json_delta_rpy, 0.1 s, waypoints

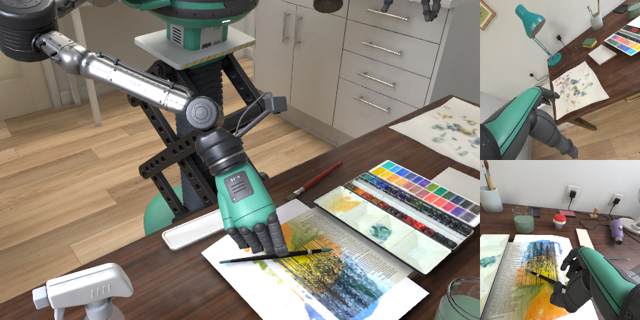R 577 -366 810, 24 34 -91, 81 -59 -1, 13, tips 17 27 107, 17 67 108, 7 43 74, -10 40 66, -21 39 60. L 407 330 999, 0 0 -100, -100 0 0, 96, tips 15 12 123, 21 -106 124, 4 -106 125, -13 -107 122, -28 -104 102. Base. Camera 863 -753 1270, -58 60 -55, 72 69 0

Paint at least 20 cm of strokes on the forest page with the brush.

{"right": {"position": {"x": -0.7, "y": 1.0, "z": -27.3}, "rotation": {"roll": -0.4, "pitch": 0.4, "yaw": 0.3}, "thumb": {"thumb_x": -0.3, "thumb_y": 0.2, "thumb_z": 0.0}, "index": {"index_x": -0.1, "index_y": -0.2, "index_z": -0.1}, "middle": {"middle_x": 0.0, "middle_y": 0.1, "middle_z": -0.1}, "ring": {"ring_x": 0.0, "ring_y": 0.0, "ring_z": -0.1}, "little": {"little_x": 0.4, "little_y": 0.1, "little_z": -0.6}}, "left": {"position": {"x": -0.1, "y": 0.0, "z": 0.0}}, "base": {"forward": 0.4, "left": 0.4, "turn_left": 0.0}}
